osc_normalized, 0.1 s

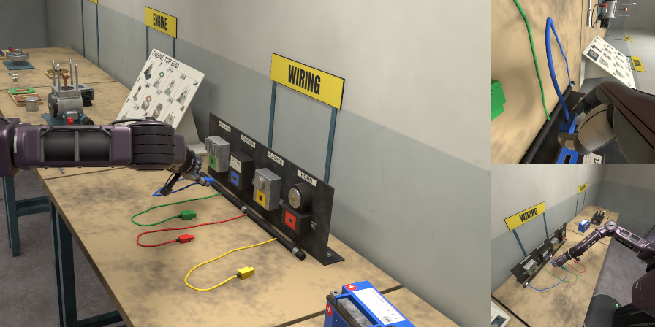R 615 22 860, 77 2 -64, -2 100 0, 12, tips 12 22 104, 13 55 105, 6 38 52, -8 35 47, -18 35 43. Base. Camera 4 -1223 1468, 47 80 -37, 87 -49 6

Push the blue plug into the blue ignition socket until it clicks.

[0.058, -0.012, -0.003, 0.002, 0.005, -0.006, 1.00, 0.000, 0.000, 0.000, 0.000, 0.000, 0.000, 0.000, 0.000, 0.000, 0.000, 0.000, 0.000, 0.000, 0.000, 0.000, 0.000, 0.000, 0.000]
